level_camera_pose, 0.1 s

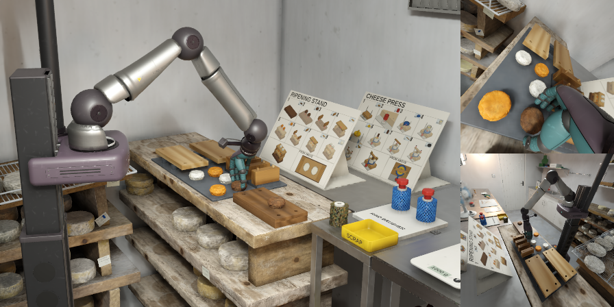R 26 729 2005, 0 100 0, -34 0 94, 64, tips 15 7 124, 21 87 126, 4 86 125, -12 87 122, -28 89 109. Base. Camera 768, 0 30 95, 100 0 0
R506682751500600500466500594064t500500500i500500500m500500500r500500500l500500500 B500500500

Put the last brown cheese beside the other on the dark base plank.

R506685751500600500466500594065i500501500
